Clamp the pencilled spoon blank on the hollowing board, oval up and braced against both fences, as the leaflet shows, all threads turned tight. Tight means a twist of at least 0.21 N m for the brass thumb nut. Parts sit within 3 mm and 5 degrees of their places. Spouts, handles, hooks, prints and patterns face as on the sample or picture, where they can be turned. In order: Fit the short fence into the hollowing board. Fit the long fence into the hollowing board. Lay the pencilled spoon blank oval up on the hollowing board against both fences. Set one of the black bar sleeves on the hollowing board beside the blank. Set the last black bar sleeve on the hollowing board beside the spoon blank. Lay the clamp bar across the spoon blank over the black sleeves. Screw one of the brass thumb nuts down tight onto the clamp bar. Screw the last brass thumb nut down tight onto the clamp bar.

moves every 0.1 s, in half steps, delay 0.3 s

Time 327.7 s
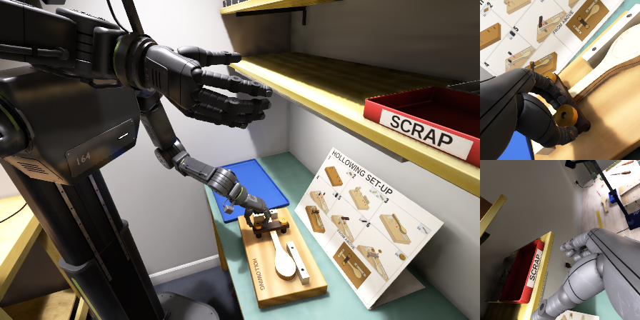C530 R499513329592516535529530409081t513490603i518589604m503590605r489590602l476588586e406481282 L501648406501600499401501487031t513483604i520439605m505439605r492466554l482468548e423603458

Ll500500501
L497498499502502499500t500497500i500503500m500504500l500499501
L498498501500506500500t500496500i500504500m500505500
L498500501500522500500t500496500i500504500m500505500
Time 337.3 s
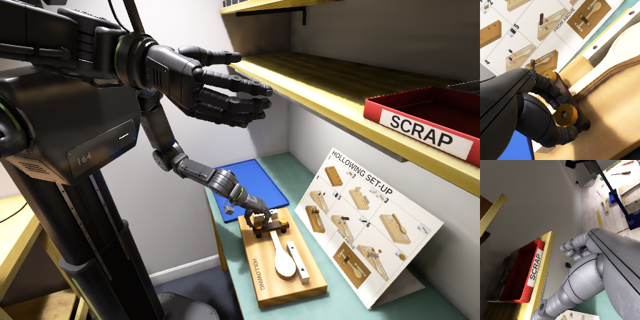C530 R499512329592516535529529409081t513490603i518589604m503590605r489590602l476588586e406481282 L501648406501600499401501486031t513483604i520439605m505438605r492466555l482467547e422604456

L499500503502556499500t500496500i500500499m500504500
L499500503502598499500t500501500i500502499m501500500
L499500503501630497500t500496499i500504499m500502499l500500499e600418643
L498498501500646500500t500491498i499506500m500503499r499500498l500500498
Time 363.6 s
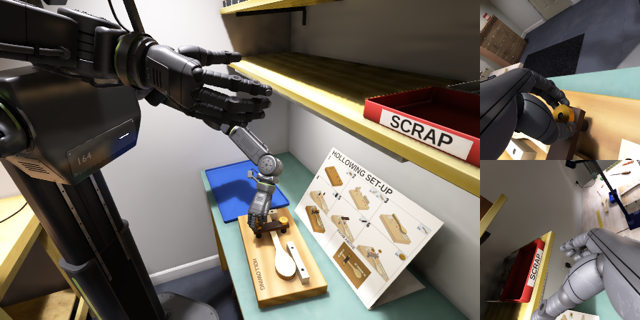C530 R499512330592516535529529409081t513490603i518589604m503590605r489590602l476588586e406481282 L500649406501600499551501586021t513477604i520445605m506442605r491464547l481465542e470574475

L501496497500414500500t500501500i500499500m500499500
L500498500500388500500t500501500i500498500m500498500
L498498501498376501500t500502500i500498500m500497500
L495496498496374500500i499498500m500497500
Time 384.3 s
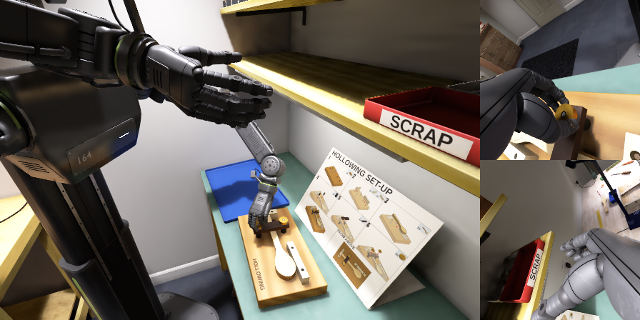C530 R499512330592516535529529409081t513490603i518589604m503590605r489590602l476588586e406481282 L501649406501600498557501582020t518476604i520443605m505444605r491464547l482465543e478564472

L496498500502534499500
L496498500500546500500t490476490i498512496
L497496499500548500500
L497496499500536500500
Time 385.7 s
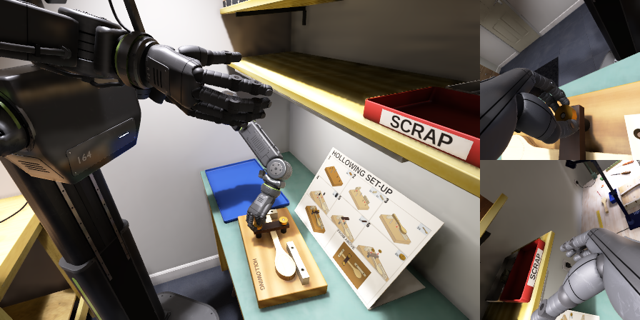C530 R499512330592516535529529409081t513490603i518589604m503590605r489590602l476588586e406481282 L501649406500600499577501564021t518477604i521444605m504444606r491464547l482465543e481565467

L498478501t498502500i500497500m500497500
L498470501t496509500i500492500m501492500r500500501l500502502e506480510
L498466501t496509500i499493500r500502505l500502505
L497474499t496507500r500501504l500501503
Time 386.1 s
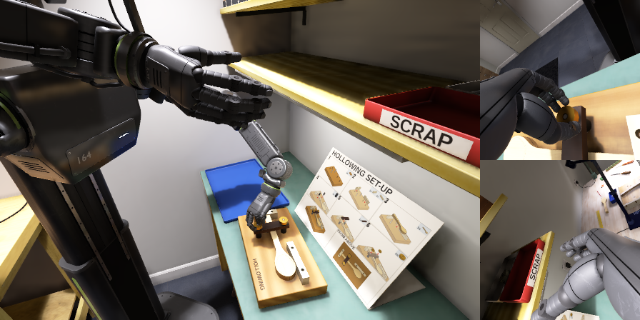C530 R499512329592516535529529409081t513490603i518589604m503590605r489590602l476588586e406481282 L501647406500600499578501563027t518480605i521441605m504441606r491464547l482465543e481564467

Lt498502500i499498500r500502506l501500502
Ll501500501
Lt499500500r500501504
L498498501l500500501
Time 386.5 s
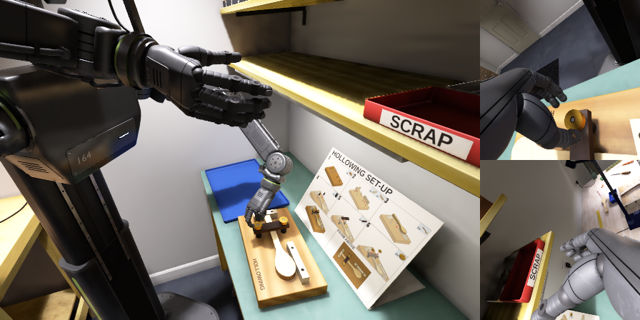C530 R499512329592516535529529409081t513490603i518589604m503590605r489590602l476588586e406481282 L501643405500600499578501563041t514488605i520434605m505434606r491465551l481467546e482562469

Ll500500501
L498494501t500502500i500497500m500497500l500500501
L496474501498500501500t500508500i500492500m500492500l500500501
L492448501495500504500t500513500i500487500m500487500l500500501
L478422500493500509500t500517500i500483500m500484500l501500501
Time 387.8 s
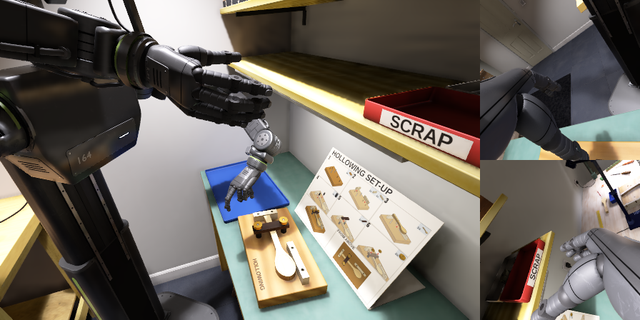C530 R499512330592516535529529409081t513490603i518589604m503590605r489590602l476588586e406481282 L483620405488599489576516562080t513510603i520411604m505411605r491466556l482467550e477553482

L427482495494500511500
L452488498
hold
L487498499
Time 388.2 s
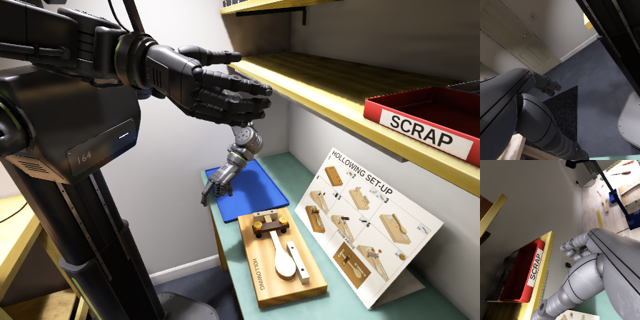C530 R499512330592516535529529409081t513490603i518589604m503590605r489590602l476588586e406481282 L468616403482597484575524561080t512510603i520411604m505411605r491466556l482467550e474552487

hold
hold
hold
hold
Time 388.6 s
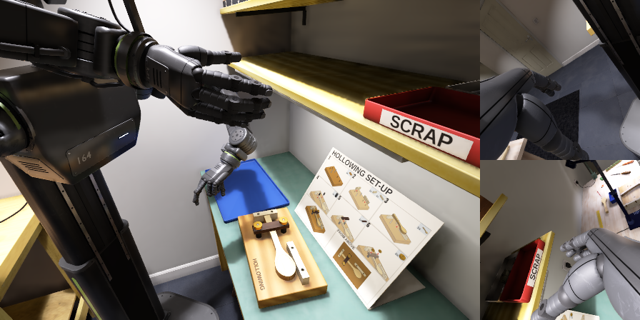C530 R499512329592516535529529409081t513490603i518589604m503590605r489590602l476588586e406481282 L465615403480597483575526561080t512510603i520411604m505411605r491466556l482467550e473552488

hold
hold
L497500499
hold
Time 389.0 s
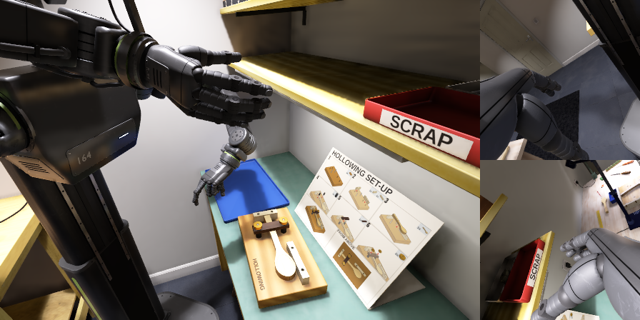C530 R499512330592516535529529409081t513490603i518589604m503590605r489590602l476588586e406481282 L465615403480596483575526561080t512510603i520411604m505411605r491466556l482467550e473552488

hold
hold
hold
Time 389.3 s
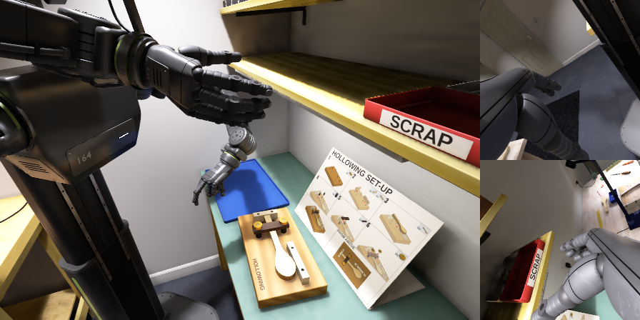C530 R499512330592516535529529409081t513490603i518589604m503590605r489590602l476588586e406481282 L465615403480596483575526561080t512510603i520411604m505411605r491466556l482467550e473552488

hold
hold
hold
hold
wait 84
done
